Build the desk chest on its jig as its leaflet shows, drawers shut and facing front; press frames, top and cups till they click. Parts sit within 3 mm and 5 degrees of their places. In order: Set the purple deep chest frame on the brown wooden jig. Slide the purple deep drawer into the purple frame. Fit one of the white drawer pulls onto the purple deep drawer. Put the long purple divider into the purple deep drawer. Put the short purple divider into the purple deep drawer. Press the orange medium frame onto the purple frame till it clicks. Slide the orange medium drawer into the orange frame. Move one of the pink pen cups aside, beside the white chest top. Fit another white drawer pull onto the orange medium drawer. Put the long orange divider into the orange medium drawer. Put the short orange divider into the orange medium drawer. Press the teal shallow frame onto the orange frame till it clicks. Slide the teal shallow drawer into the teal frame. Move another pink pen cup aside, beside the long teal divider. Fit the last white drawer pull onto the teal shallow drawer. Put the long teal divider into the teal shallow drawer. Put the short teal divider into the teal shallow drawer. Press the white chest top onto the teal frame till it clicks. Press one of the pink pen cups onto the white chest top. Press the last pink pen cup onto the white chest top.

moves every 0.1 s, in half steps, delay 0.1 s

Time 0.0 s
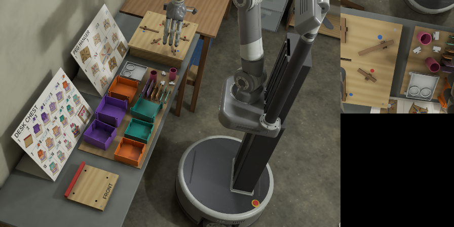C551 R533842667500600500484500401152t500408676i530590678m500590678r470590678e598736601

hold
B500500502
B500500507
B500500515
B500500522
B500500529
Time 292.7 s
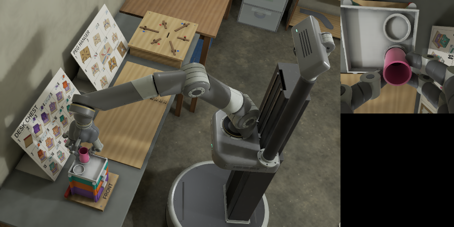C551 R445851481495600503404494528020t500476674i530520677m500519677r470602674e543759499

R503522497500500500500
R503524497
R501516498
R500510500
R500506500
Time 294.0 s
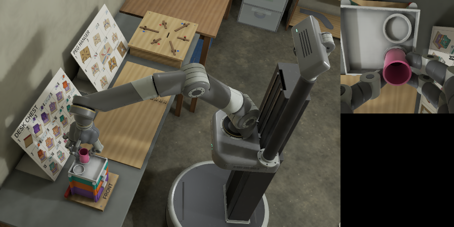C551 R445852481495600502404494528021t500475675i530520677m500520677r470601675e543759499

Rt500498500i500502500m500502500r500501499
Rt500497500i500503500m500503500
Rt500492500i500509500m500510500r500507496
Rt500488500i500512500m500512500r500515490
Rt500492501i500509500r500517488
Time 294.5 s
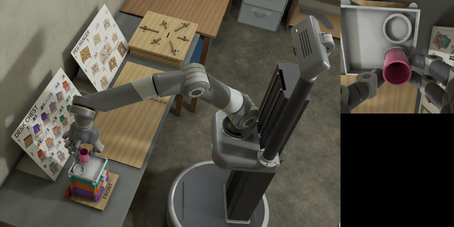C551 R445853481495600502404494528038t500467675i530529678m500529678r470608670e543759498

Rt500497501i500504500r500514489
hold
Rr500506495
hold
R500496500
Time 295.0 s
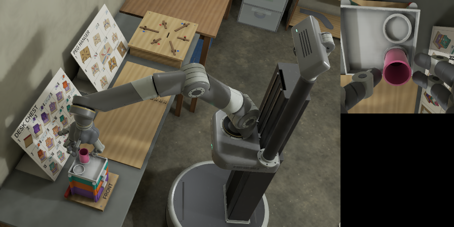C551 R445852481495600502404494528046t500464676i530533678m500534678r470624658e543759498

R500490500r500501499
R500478500
R502462501
R501450503
R503446503
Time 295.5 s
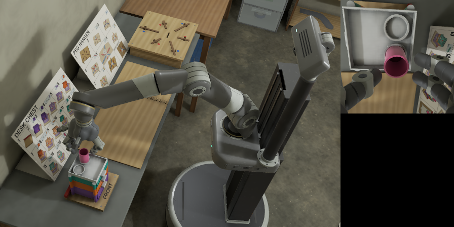C551 R445844481495600502404494528046t500464676i530533678m500534678r470625657e544758499

R508450514
R517458533
R531470557
R545486582
R555502596499502497500
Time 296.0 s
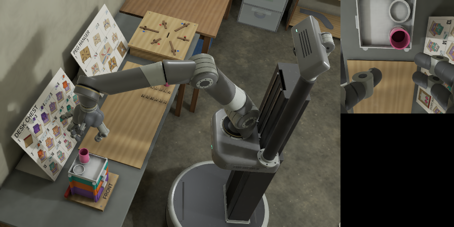C551 R452835493494600502404494528046t500464676i530533678m500534678r470625657e552749506

R560514601
R558522604
R559526602501502498500
R559528602
R557528602
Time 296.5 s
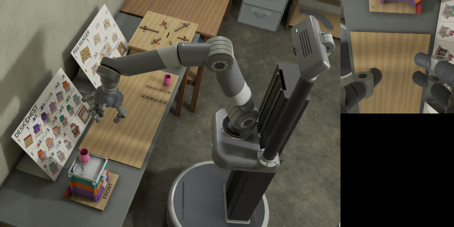C551 R468841522495600502405495529046t500464676i530533678m500534678r470625657e565740517

R557526602501502498500
R559526602
R559528602
R557526602501502498500
R557526602499502497500
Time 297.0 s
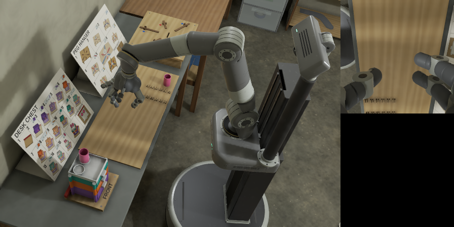C551 R485849551496600501405496531046t500464676i530533678m500534678r470625657e573737525

R557528602
R559528602
R557526602501502498500
R559526602
R557528602501502498500e485506522
